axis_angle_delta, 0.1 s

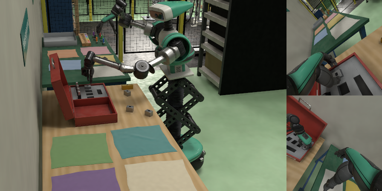R 481 -51 375, 0 0 -100, 100 0 0, 96, tips 15 -12 123, 21 106 124, 4 106 125, -13 107 122, -28 104 102. L 616 141 103, 1 0 -100, -10 99 0, 38, tips 15 -21 125, 24 -72 126, 6 -76 126, -10 -41 66, -22 -39 59. Base. Camera 696 2283 951, -19 -89 -41, -98 19 2

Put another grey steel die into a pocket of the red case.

right position: -0.1 0.1 0.0; rotation: -0.72 -0.70 0.05 0.1
left position: -0.9 0.3 0.7; rotation: -0.19 0.51 0.84 0.9; gripper: 3.6; thumb: 0.0 0.0 0.0; index: 0.0 0.0 0.0; middle: 0.0 0.4 0.0; ring: 0.0 0.0 0.0; little: 0.1 0.0 -0.1
base: 0.0 0.0 0.0
